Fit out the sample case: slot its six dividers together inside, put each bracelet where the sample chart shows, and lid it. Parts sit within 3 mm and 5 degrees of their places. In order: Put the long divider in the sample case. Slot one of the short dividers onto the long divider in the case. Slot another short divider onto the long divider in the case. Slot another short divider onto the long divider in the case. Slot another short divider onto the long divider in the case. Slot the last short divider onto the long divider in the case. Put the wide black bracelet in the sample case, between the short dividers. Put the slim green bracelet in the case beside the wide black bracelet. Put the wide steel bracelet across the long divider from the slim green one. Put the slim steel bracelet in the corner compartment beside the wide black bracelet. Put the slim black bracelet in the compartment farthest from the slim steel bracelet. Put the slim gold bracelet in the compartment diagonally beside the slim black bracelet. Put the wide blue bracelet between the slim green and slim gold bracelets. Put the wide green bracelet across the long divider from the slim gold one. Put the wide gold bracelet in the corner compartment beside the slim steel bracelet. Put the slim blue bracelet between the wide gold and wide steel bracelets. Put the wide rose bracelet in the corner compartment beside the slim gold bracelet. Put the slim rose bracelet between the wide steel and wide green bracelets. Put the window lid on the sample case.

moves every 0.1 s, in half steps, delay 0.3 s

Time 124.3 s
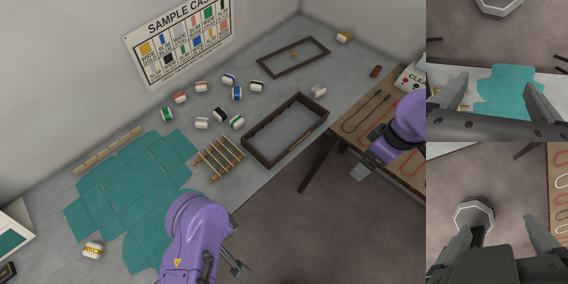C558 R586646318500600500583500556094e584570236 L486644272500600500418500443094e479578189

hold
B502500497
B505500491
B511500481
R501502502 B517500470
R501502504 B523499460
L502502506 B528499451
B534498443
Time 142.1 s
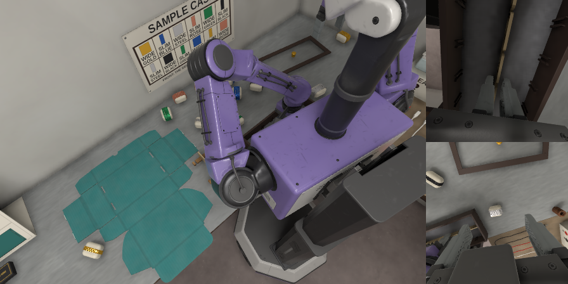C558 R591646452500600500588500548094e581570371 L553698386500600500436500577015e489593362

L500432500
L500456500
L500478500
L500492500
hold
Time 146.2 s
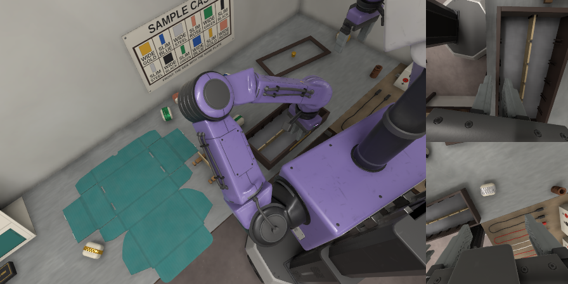C558 R606646432500600500588500548094e596570351 L554681364500600500453500588020e485590331

L397510489499546503500e414546439
L397512489500546500500
L397512489501548502500
L397510489501548502500
L397510489499548503500
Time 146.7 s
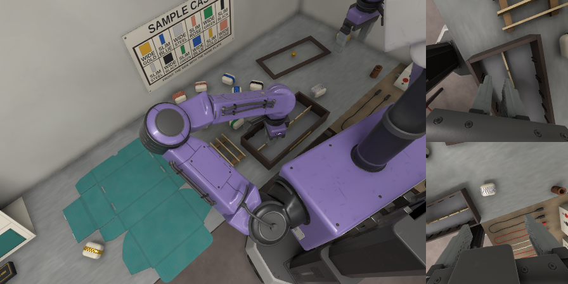C558 R606646432500600500588500548094e596570351 L528684361501600500491500600020e459602317

L397510489499546503500e450556416
L397512489499546503500
L397512489501546502500
L396512491501548502500
L398514491500548500500
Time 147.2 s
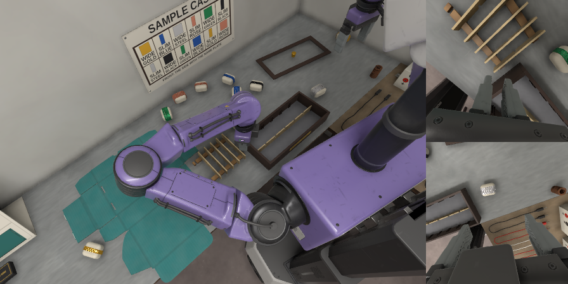C558 R606646432500600500588500548094e596570351 L508686358501600500525500597020e449611302

L399520490498546501500
L406534490499546503500
L419546491501544502500
L444548494501536502500
L471540498501524502500
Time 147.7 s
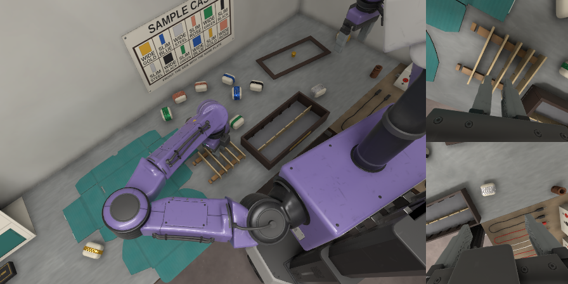C558 R605646432500600500588500548094e596570351 L482690356501600500561500579020e443625281

L489524500501512502500
hold
hold
L500500500500500500500
hold
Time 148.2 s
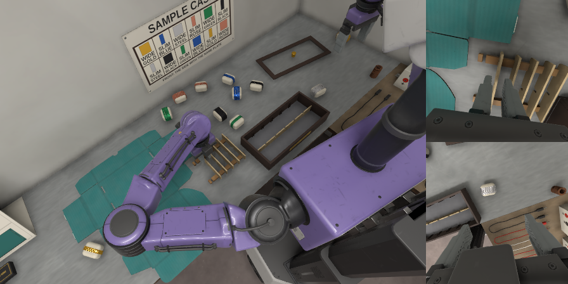C558 R605646432500600500588500548094e596570351 L473699355500600500577500564020e442629278

L501502502
L503514501
L502528499
L501538497
L501538497
L502526499500502500500
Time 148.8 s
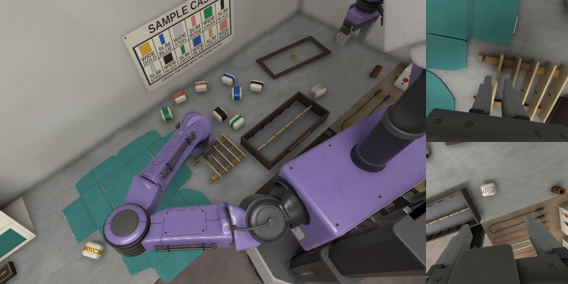C558 R606646432500600500588500548094e596570351 L473700355500600500577500564020e442630278

hold
hold
L500500500500500500480
hold
hold
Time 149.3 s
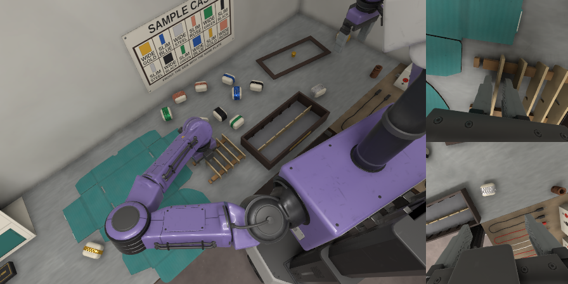C558 R605646432500600500588500548094e596570351 L473706354500600500577500564020e442631279

hold
L500498500
L500484500e500504494
L500464500
L502432499
